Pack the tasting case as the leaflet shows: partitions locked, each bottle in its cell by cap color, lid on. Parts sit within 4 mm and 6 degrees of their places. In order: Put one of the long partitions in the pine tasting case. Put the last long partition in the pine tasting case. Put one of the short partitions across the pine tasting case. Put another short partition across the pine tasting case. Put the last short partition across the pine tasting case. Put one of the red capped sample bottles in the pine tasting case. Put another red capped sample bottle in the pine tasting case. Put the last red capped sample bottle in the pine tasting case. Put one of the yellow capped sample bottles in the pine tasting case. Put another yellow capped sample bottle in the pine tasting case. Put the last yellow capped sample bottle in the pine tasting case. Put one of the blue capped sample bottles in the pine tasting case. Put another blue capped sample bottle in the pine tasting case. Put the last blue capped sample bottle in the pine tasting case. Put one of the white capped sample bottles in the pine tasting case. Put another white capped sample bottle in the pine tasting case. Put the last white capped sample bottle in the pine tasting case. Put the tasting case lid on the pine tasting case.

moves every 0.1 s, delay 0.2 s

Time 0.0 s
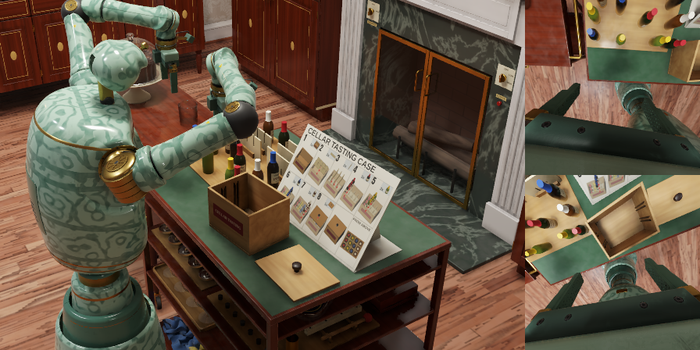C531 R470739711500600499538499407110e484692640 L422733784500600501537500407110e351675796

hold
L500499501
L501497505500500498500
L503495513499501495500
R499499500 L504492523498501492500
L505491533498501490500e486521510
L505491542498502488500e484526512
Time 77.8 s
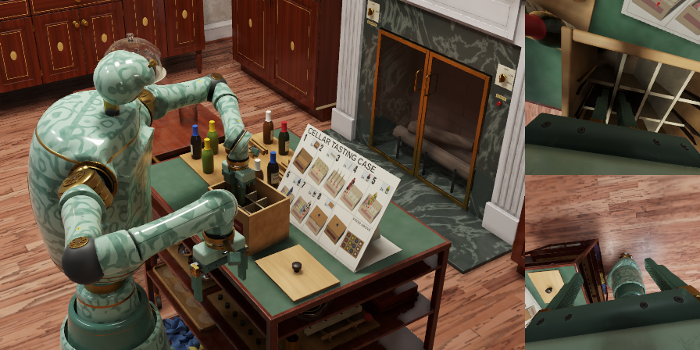C531 R475759562499600500422500437110e411714529 L480798713501600500562499422016e458730782

L501448507500500500520
L506460521501500500500
L512479538501500499500
L517493549502500499500
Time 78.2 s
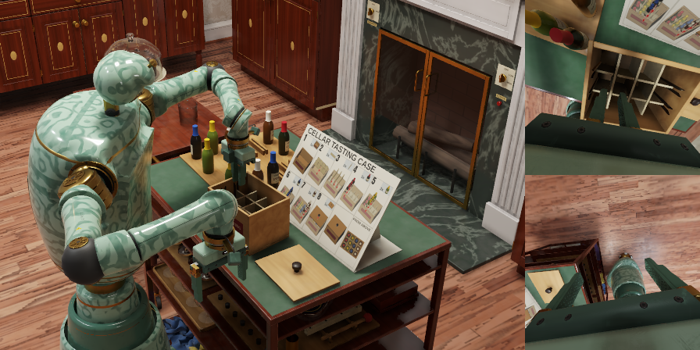C531 R475759562499600501422500437110e411714529 L481778715502600500562499422036e455720785

L518498553502500498500
L519499553502500498500
L518500554503500498500
L518500554503500497500
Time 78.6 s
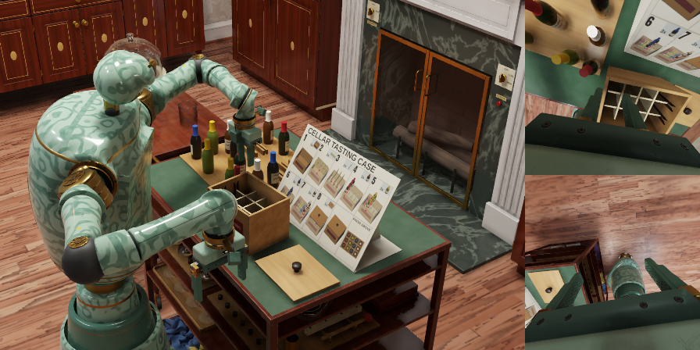C531 R475759562499600501422500437110e411714529 L488774736504600502562499422036e441721794

L519500554503500497500
L519500553504500497500
L518500553504500496500
L518499554503500496500
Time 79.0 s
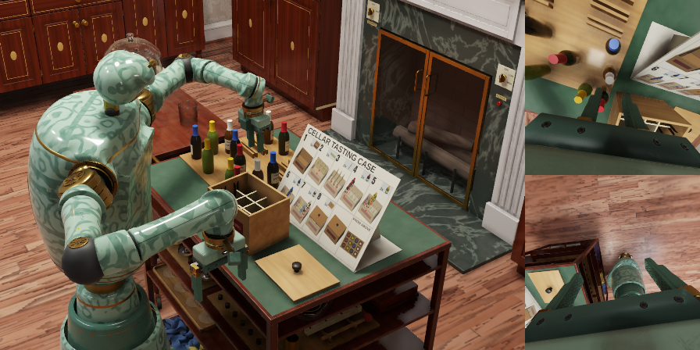C531 R475759562499600501422500437110e411714529 L496775758507600506562500422036e432723798

L519500554503500496500
L519500554503500497500
L519499553504500497500
L519499553504500496500
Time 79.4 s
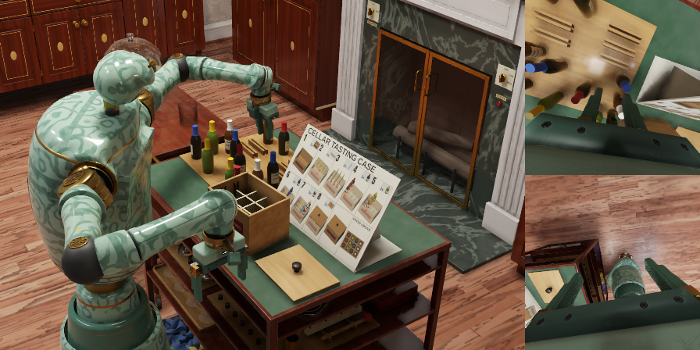C531 R475759562499600500422500437110e411714529 L503775781511599510562501422036e428723800

L519500553503500496500
L519500553503500497500
L519500553503500497500
L518500549502500497500
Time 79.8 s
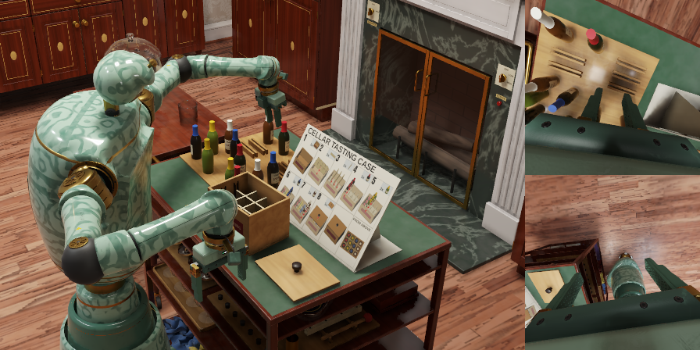C531 R475759562499600500422500437110e411714529 L511775803515598513562501422036e431724799

L515503543502500497500e518498493
L511508530
L507513517
L503514507
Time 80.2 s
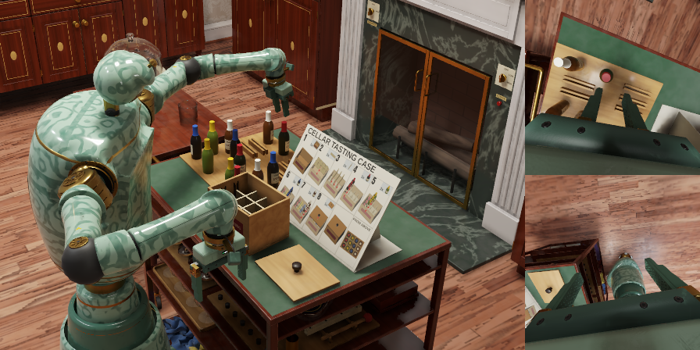C531 R475759562499600500422500437110e411714529 L517775823517597515562501421036e438724796

L501510503
L500506501
hold
L500501500
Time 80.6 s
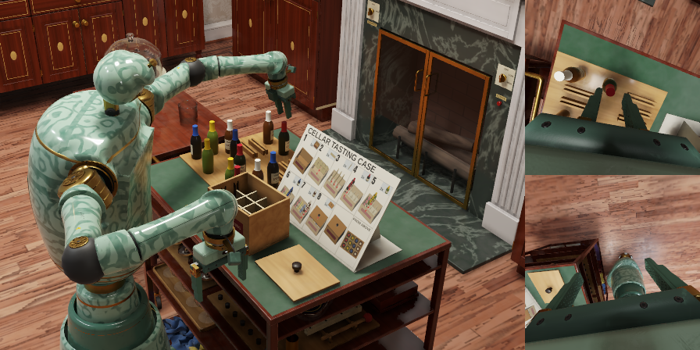C531 R475759562499600500422500437110e411714529 L519780826518597516562502421036e439725795

hold
hold
L499501500
L499508500501499500500
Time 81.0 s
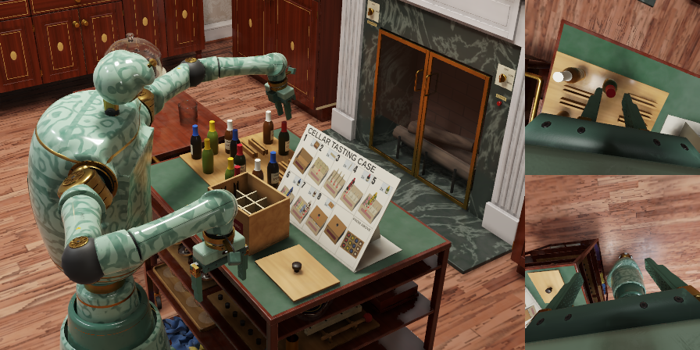C531 R475759562499600500422500437110e411714529 L519781826518597516562502421036e439725795

L499517501
L500521501
L500519501
L500511500
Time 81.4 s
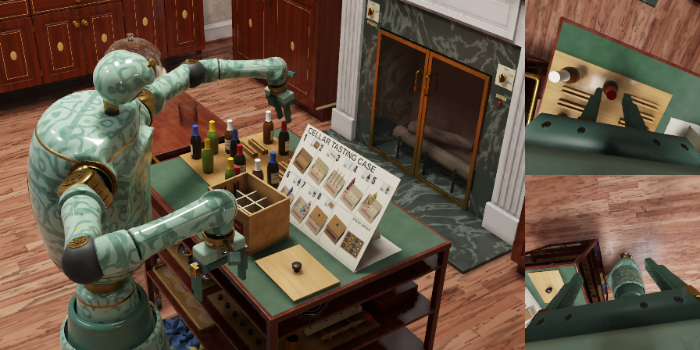C531 R475759562499600500422500437110e411714529 L519787826518597517562502422036e439727795

hold
hold
L499499500500500500464
hold
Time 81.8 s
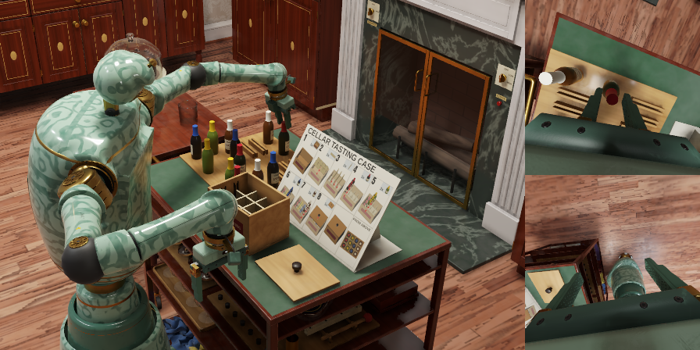C531 R475759562499600500422500437110e411714529 L519790826518597517562502422036e440728795

hold
hold
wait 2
L500488500
L500475500
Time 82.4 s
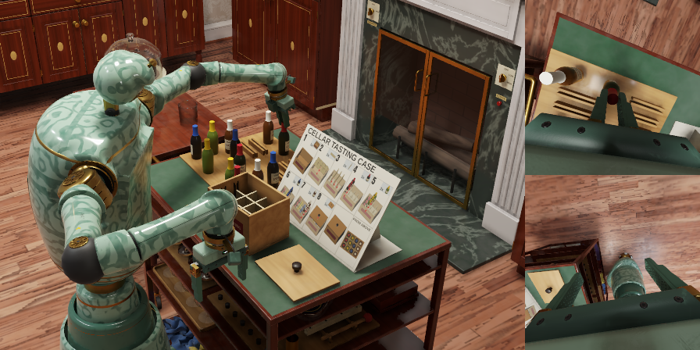C531 R475759562499600500422500437110e411714529 L518790826518597517562503422018e440728795

L499460499
L499450499
L499444499
L498444496500501500500
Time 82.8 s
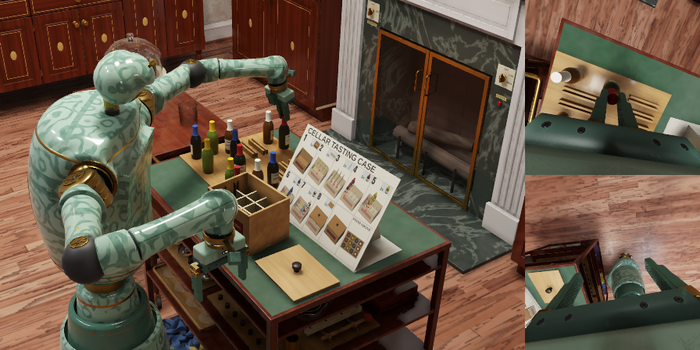C531 R475759562499600500422500437110e411714529 L518778826518597517563503422018e439724795

L494449484
L490458470
L485473457
L482486449
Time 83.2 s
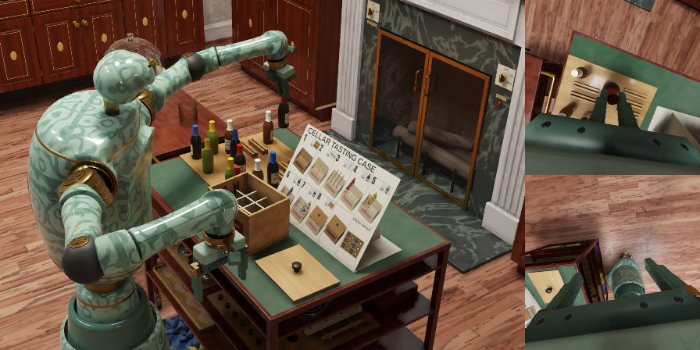C531 R475759562499600500422500437110e411714529 L517756821518597518562503422018e437719796

L481494446
L481496445
L481496445
L481496444
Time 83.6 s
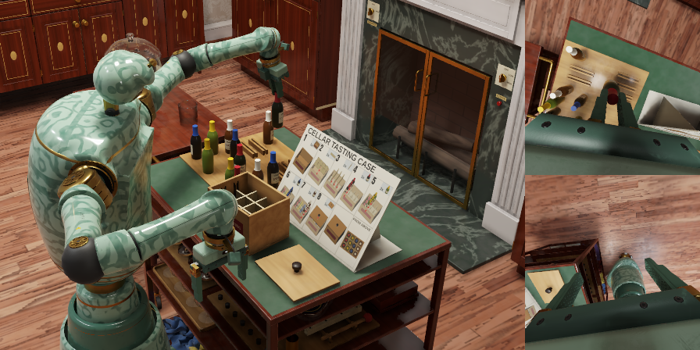C531 R475759562499600500422500437110e411714529 L510751800519597518562502422018e430720799

L481496444
Re500500501 L481496444499500500500e505493498
Re500500501 L481496445e509491496
L481496445
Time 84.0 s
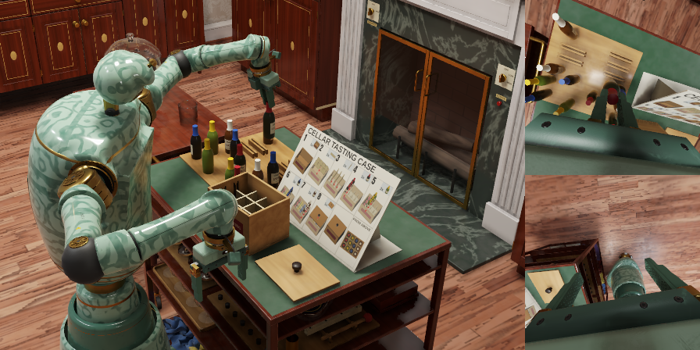C531 R475759562499600500422500437110e411714529 L503749777519597517562502422018e430718799

L481497444
L481496444
L481496444
L481496446e526480482
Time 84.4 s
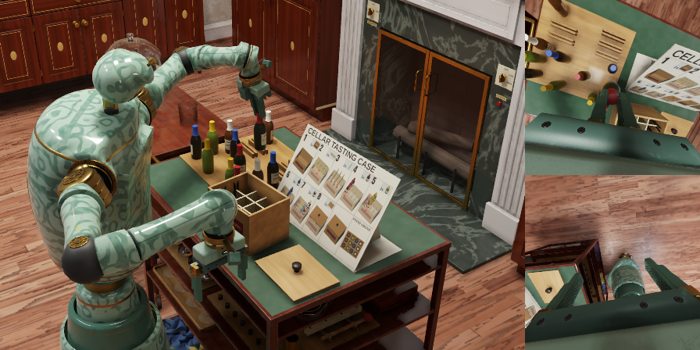C531 R475759562499600500422500437110e411714529 L495748754520597517562501422018e438714795

L482498450
L484500456
L489507470e515487486
L494514484e508495492
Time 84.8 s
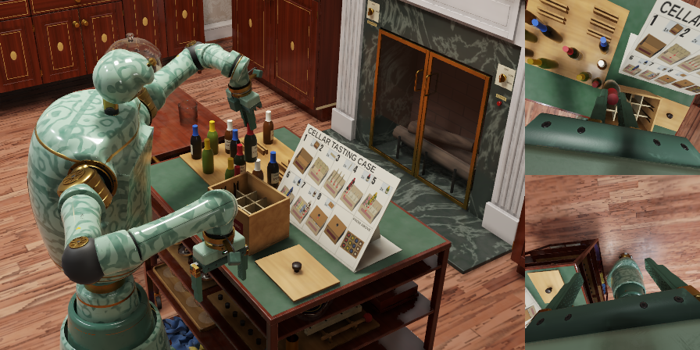C531 R475759562499600500422500437110e411714529 L488747733520597517562501422018e449706788

L497514493e503501499
L498509498
L499504500
L499502500
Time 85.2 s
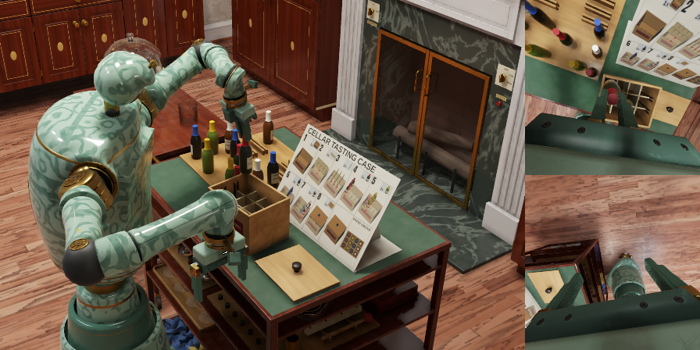C531 R475758562499600500422500437110e411714529 L486752726520597516562500422018e451706786

hold
hold
hold
L499504499
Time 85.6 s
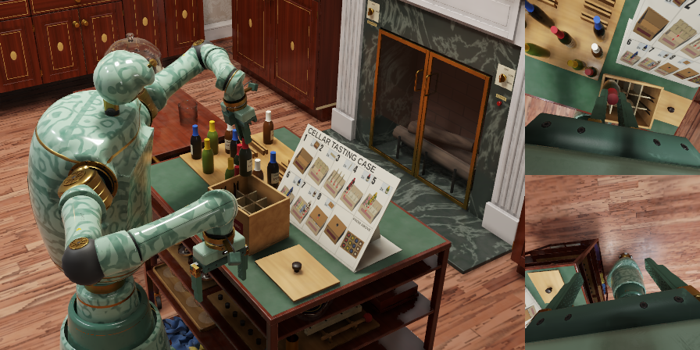C531 R475759562499600500422500437110e411714529 L486753726519597516562500422018e451706786

L500510498501499500500
L500513499
L500514500
L499518500
L499522500
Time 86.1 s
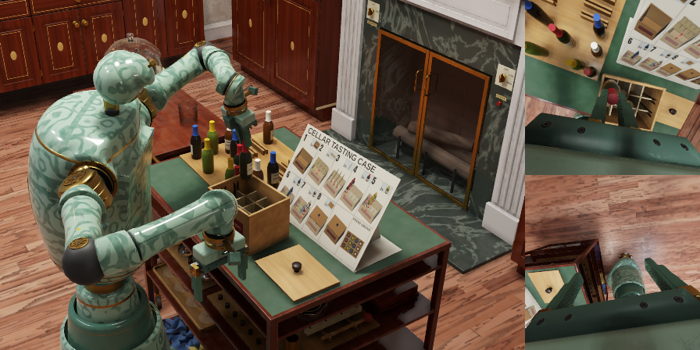C531 R475759562499600500422500437110e411714529 L486757726519597517563501422018e452708786

L499521500
L499518500
L499514500
L499513500
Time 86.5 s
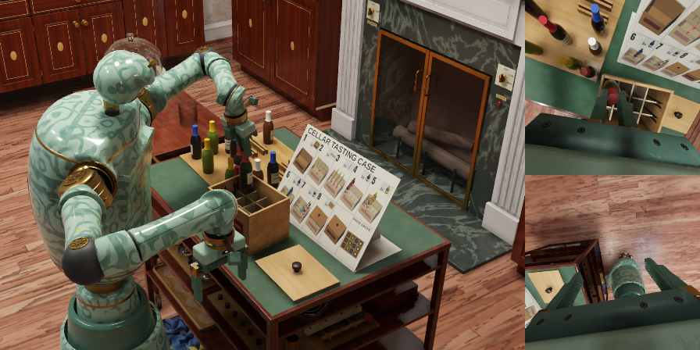C531 R475759562499600500422500437110e411714529 L486766726519597517563501422018e453713786

L500518500
L500525500
L499530500
L499532500
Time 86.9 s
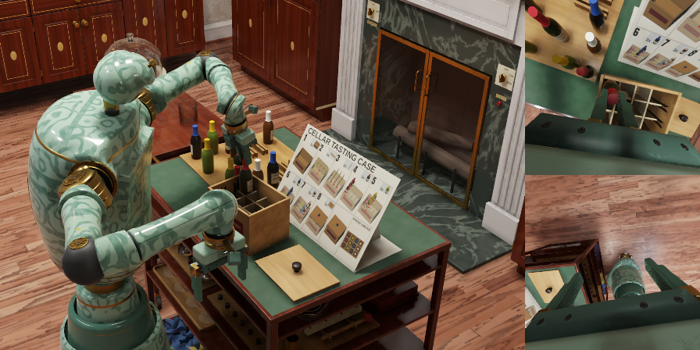C531 R475759562499600500422500437110e411714529 L486774726519597517563501422018e454717786

L499528500
L499521500
L499514500
L499510500
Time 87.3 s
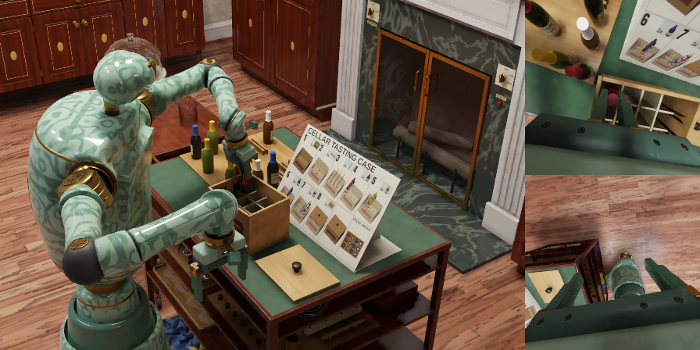C531 R475759562499600500422500437110e411714529 L486787726519597517562501422018e454724786

hold
L499501500
hold
hold
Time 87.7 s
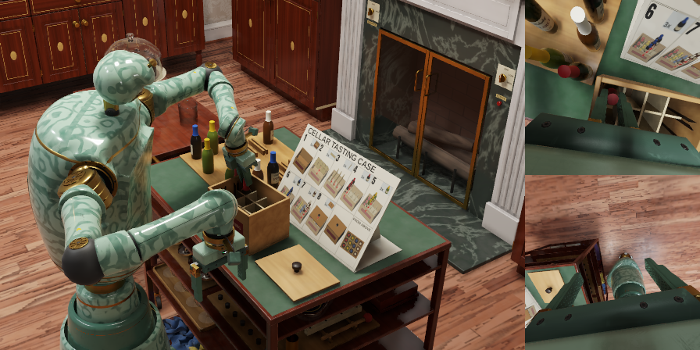C531 R475759562499600500422500437110e411714529 L486790726520597517562501422018e455725786

L500499500500500500500
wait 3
L499500500500500500510
L499500500500500500504
L499497500
L499489501
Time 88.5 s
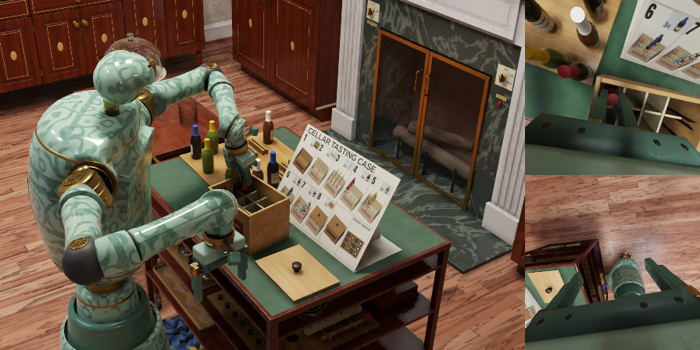C531 R475759562499600500422500437110e411714529 L486790726520597516562501422027e455725785

L499479500
L499469500
L499466500
L500471500499500500500
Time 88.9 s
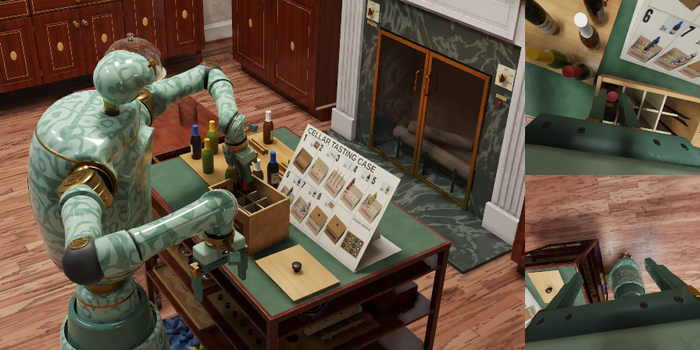C531 R475759562499600500422500437110e411714529 L486784726520597516562501422022e454721786

L500480500
hold
hold
hold
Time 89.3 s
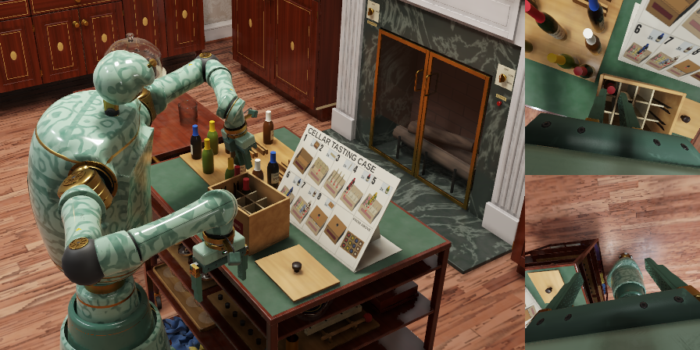C531 R475759562499600500422500437110e411714529 L486773726520597516563500422022e453717786

hold
L499499500 B500500502
B500498511
B500496524
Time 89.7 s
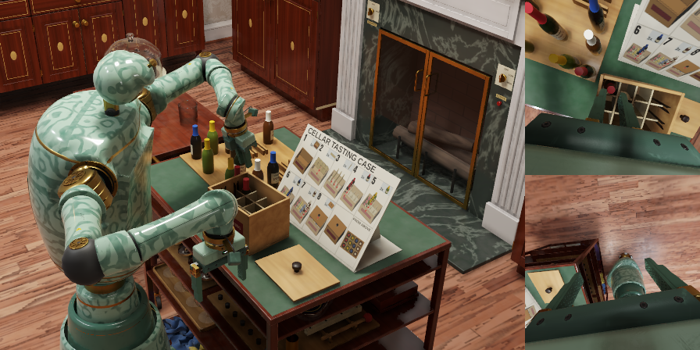C531 R475759562499600500423500437110e412714529 L486773726520597516563500422022e453716786

B500494538
B500492551
B500490561
B500488569
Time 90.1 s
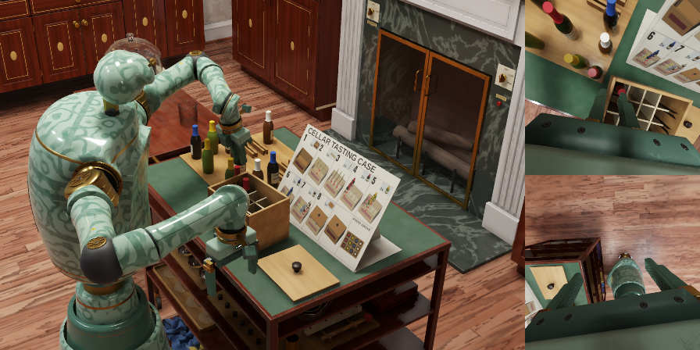C531 R485759570499600500430500429110e425714531 L479773734518597518570500429022e440716791

B501487574
B501487576
B501488574
B500488570
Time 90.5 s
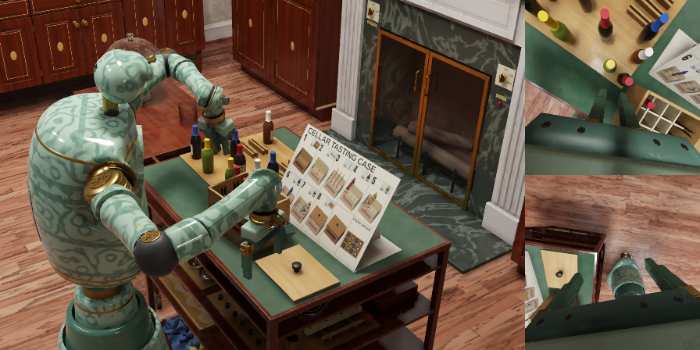C531 R503759589499600500446500416110e453714538 L463773748514597521584500445022e412716796

B500489563
B500491553
B500494541
B500496527
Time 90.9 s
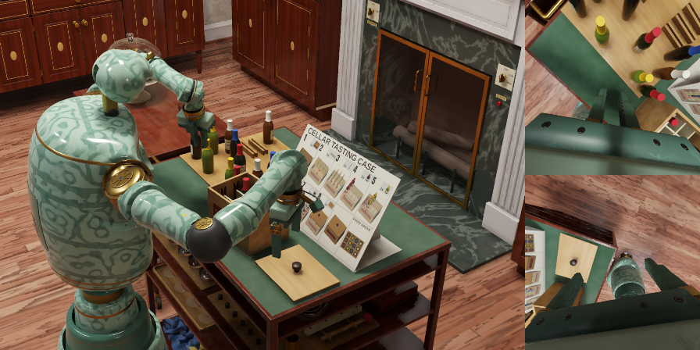C531 R515759609499600500462500407110e475714549 L446773757510597523592500462022e388716795

B500498512
hold
hold
hold
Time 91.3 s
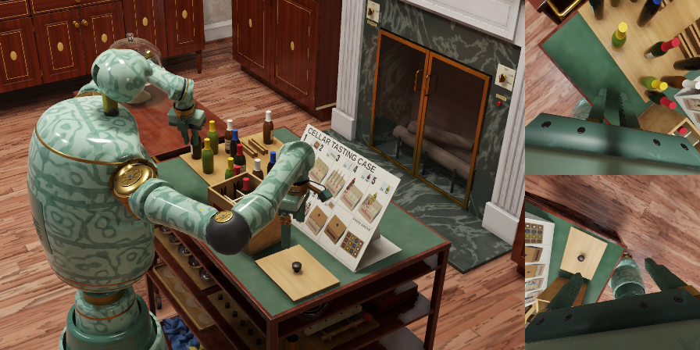C531 R518759615499600500467500406110e481714553 L441773760508597524594500466022e381716794

hold
L509500505500503500514
L519500512499506501500
L529500519498510502500
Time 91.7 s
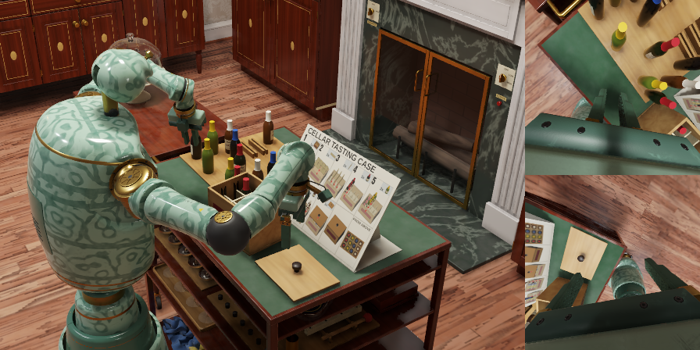C531 R518759615499600500467500406110e481714553 L442773760509597524594500465022e382717794

L536500522497515502500
L538501523496518501500
L537501522496519501500
L536500522497519502500
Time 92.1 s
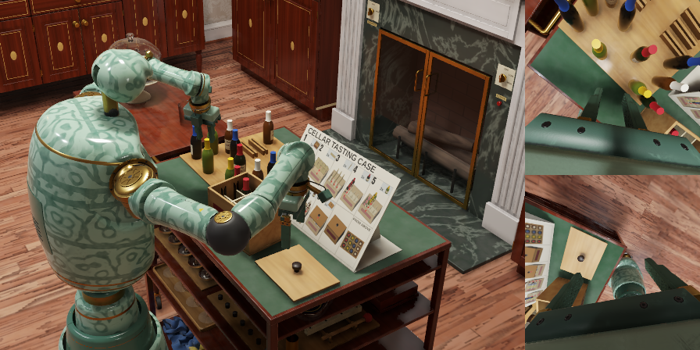C531 R518759615499600500467500406110e481714553 L456774769509598518585502447036e387720794

L537500522497518502500
L537502522497516501500
L533505521498514500500
L522511514499509500500
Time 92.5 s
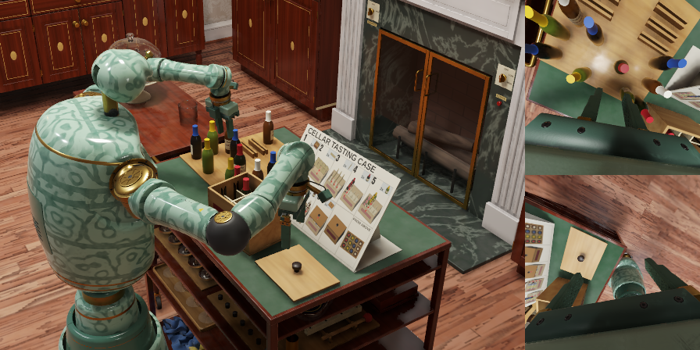C531 R518759615499600500467500406110e481714553 L472775779509599510569501427036e396723791

L512515507
L504513502
L501508501
L500504500
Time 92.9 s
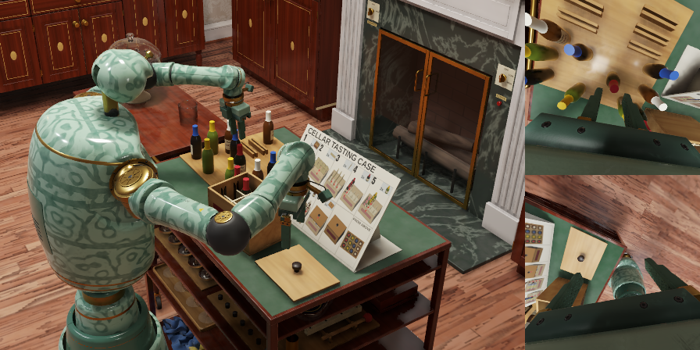C531 R518759615499600500467500406110e481714553 L478780783509599508563501422036e401726789

hold
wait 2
L499500500
hold
L498500501
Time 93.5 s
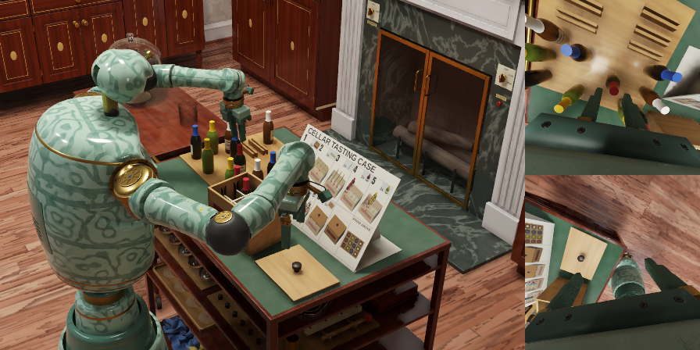C531 R518759615499600500467500406110e481714553 L478781783509599509563501422036e401727790

hold
hold
hold
L502508498
L503517497501501500500
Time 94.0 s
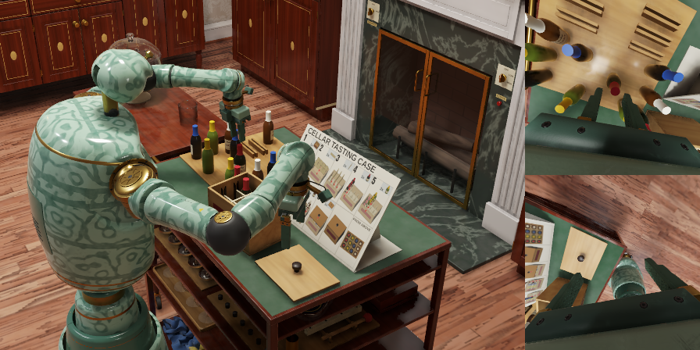C531 R518759615499600500467500406110e481714553 L478781783509599509563501422036e401727790

L502521498
L501518499
L500511500
hold
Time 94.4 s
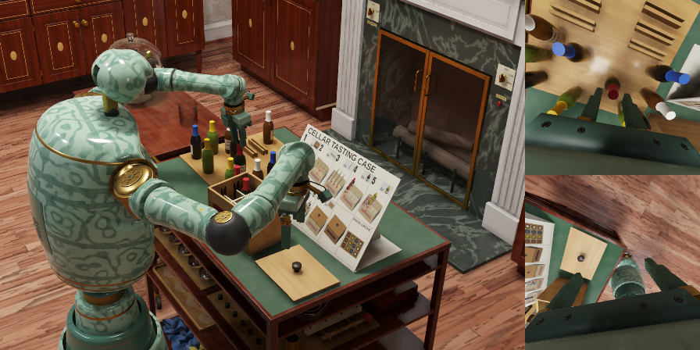C531 R518759615499600500467500406110e481714553 L479788782509599510562502422036e402731789

hold
L500499499500500500464
hold
hold
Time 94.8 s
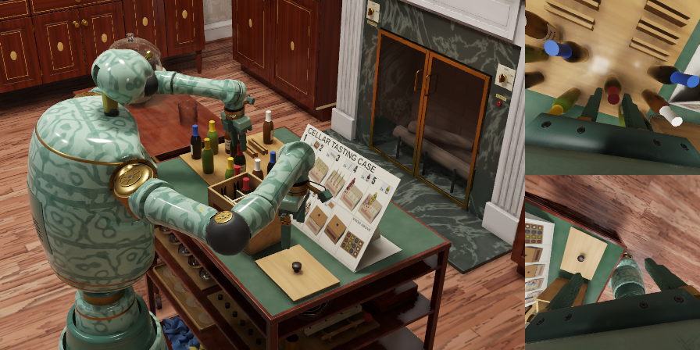C531 R518759615499600500467500406110e481714553 L479790782509599510562502422036e402731789

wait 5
L500499500
hold
hold
L500488500
